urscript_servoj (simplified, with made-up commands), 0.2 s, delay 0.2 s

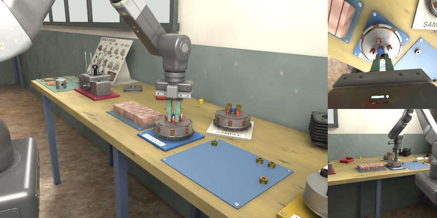R joints -24 51 82 0 47 -30, 572 153 72, 0 0 -100, 80 -60 0, 13. Torso joints 472. Base. Camera 215 -562 360, 39 87 -31, 91 -41 2
servoj([-0.4106, 0.8863, 1.4394, 0.0051, 0.8154, -0.5160])
rq_move(224)
set_torso([0.472])
set_base([0.000, 0.000, 0.0000])

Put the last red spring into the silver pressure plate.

servoj([-0.4101, 0.8892, 1.4414, 0.0047, 0.8113, -0.5162])
rq_move(189)
set_base([0.000, 0.000, 0.0003])
